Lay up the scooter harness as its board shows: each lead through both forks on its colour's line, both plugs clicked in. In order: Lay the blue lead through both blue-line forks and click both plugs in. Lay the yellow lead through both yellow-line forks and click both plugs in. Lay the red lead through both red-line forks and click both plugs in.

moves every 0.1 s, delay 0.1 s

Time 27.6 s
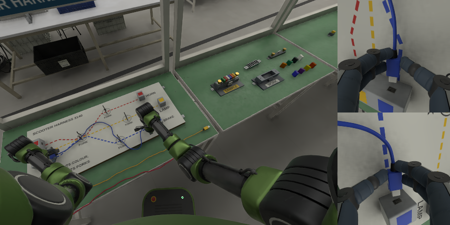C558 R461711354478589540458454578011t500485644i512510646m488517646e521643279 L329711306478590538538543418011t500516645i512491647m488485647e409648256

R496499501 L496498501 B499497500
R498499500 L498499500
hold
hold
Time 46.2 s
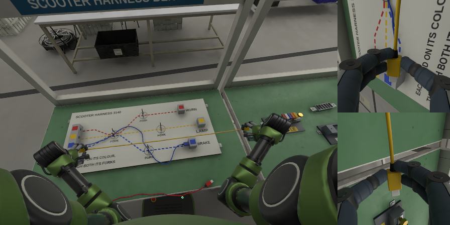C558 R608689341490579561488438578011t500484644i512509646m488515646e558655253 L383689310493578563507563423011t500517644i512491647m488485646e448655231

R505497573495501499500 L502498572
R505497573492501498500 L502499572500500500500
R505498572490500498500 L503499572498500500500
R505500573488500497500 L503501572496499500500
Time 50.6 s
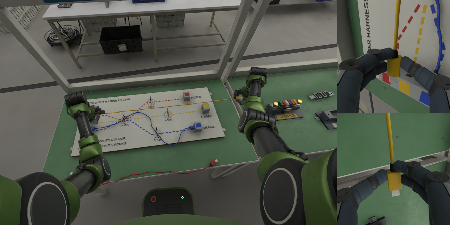C558 R611691396493591540486459590011t500484644i512509646m488515646e579621310 L386691365494583555507556417011t500517644i512491647m488485646e424648271

R501505498501500499500 L499505499498500500500
R503512498502501499500 L498512501495500500500
R504518498 L498519503492499500500
R505520498503502500500 L498524503488499499500
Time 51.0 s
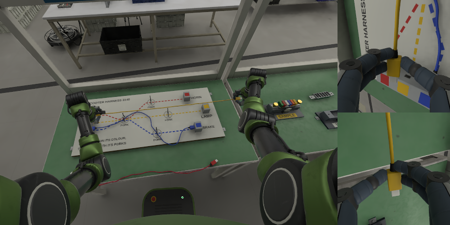C558 R611693397494591542486458590011t500484644i512509646m488515646e579621310 L386693366494585553507553416011t500517644i512491647m488485646e424647272

R504519498503503500500 L498526503486499499500
R503515497503505500500 L497525502484500499500
R502511497502505499500 L497525501483500499500
R502509496502506499500 L497524501483500498500
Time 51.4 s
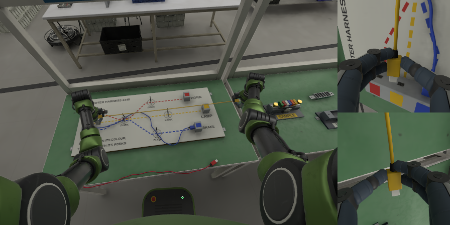C558 R612698397494590544489456589011t500484644i512509646m488515646e580621310 L386700367495591542508542410011t500517644i512491647m488485646e422644279

R501508496501506499500 L497523501483499498500
R501507496501506500500 L498522501484499499500
R500506497500506500500 L498519500486500499500
R497505496499507500500 L498514499489500500500
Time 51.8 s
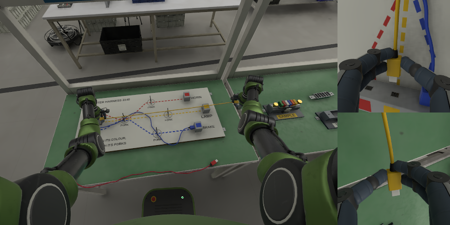C558 R612701396497589546494454589011t500484644i512509646m488515646e579622309 L386709367498597523509523403011t500517644i512491647m488485646e418635291

R491503496497507499500 L499508497
R482503495495506500500
R472503495494505500500 L500501497498500501500
R465503495494504500500 L500499498t500482492i500516492m500515494
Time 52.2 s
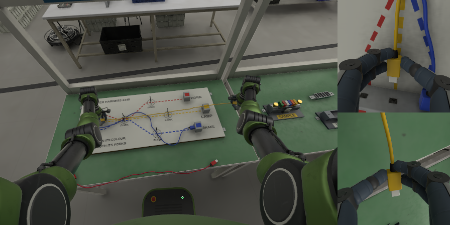C558 R609703395501590543501457590011t500484644i512509646m488515646e578622309 L386712367498599515509516402011t500517644i512491647m488485646e416629298

R461503495494504500500 L501498499500500502500t500486494i500512494m500511495
R459502495494503501500
R458501494494503501500
R457498493 L500498498500499501500m500512496
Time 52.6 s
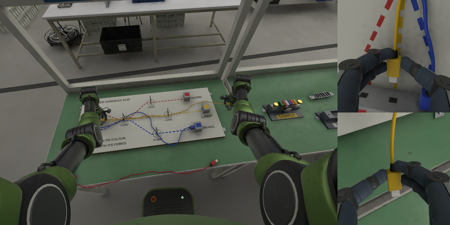C558 R597704394502593537505463593011t500484644i512509646m488515646e573624310 L386712367496599515509515402011t500517644i512491647m488485646e417629298

R454493493498500500500
R452490492500499500500 L499497497501500501500
R449488491502498500500 L498496497502500501500
R447490491504497500500 L498494497505500501500
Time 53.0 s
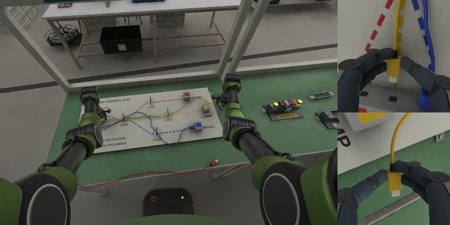C558 R582703393502594534505466594011t500484644i512509646m488515646e565629307 L386712367495599515509516402011t500517644i512491647m488485646e417629298

R445492491505497500500 L497492497507500501500
R444496491505496501500 L496490497510500501500
R444498491505494501500 L495488496510500501500
R444501491503492501500 L493488495509500501500
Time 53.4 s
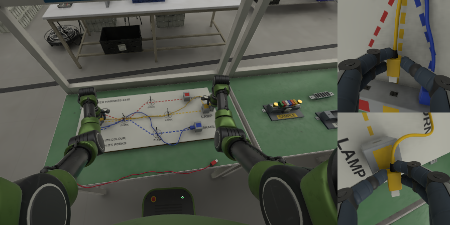C558 R565700390501592539502461592011t500484644i512509646m488515646e557637299 L385709367494597523509523403011t500517644i512491647m488485646e418634293

R447503491500490500500 L491489496
R454507493495489500500 L488494497502500500500
R464512495490489499500 L488499498497500500500
R477517499486491499500 L489505500493500499500
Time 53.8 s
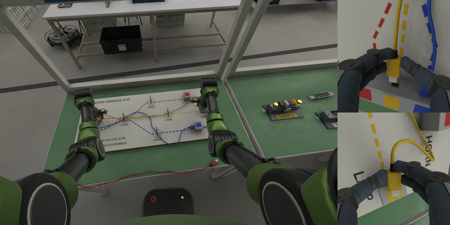C558 R550701389497592539494461592011t500484644i512509646m488515646e551639296 L382707366494596529509529405011t500517644i512491647m488485646e419638288

R487520501485494499500 L493508500491500499500
R495520500487497499500 L496508500492500499500
R499517499491498499500 L498507498
R501511497 L500504498497500500500
